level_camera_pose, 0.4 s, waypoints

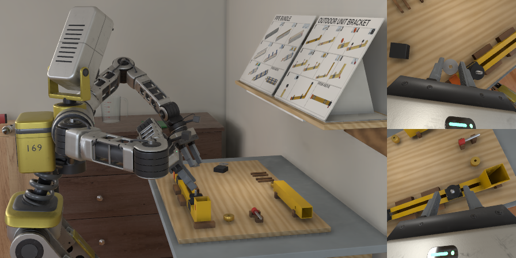R -10 526 1654, 60 80 3, 4 0 -100, 56. L 2 548 1969, 45 84 -32, -59 0 -81, 36. Base. Camera 1431, 0 21 98, 100 1 0
R497631663560580503504500400056 L500637742545584468441500419036 B500500500

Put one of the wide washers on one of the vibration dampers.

R497631663560580503505500400056 L495632739541584465435500424000
